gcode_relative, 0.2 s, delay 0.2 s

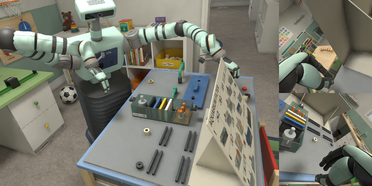R 460 -132 920, 0 0 -100, 100 0 0, 17, tips 12 24 105, 20 54 105, 5 55 106. L 762 358 890, 20 4 -98, -96 -19 -20, 0, tips 12 -33 104, 14 -43 105, 5 -37 58. Base. Camera 1226 -375 1364, -75 41 -52, 54 84 -11

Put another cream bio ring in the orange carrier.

T1 G91 G1 X0.0 Y0.0 Z0.0 A0.0 B0.0 C0.0 S17.4
T2 G91 G1 X13.3 Y34.5 Z-22.7 A-0.1 B1.1 C0.5 S18.3
T2 M100 (thumb) 0.0 13.8 0.3
T2 M100 (index) -1.2 -16.9 0.3
T2 M100 (middle) 0.0 0.0 3.2
